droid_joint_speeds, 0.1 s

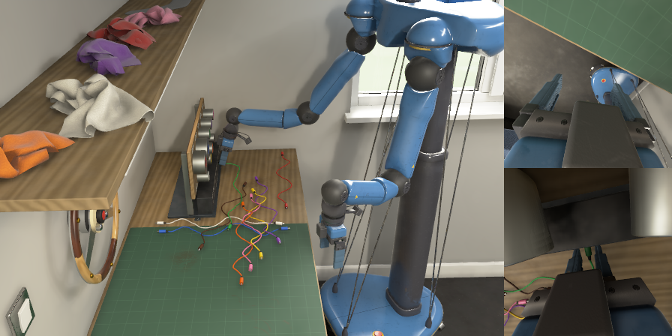R joints 27 26 65 3 -75 -12, 599 -463 911, 27 -8 -96, -27 -96 0, 27. L joints 25 9 105 0 -114 -25, 440 386 981, 0 0 -100, 0 -100 0, 94. Torso joints 801. Base. Camera 969 1510 1958, -22 -85 -48, -96 26 -3

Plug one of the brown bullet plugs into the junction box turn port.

[-0.05, -0.27, 0.63, -0.13, -0.38, 0.37, 0.72, 0.00, 0.00, 0.00, 0.00, 0.00, 0.00, 0.00, 0.000, 0.000, 0.000, 0.00]
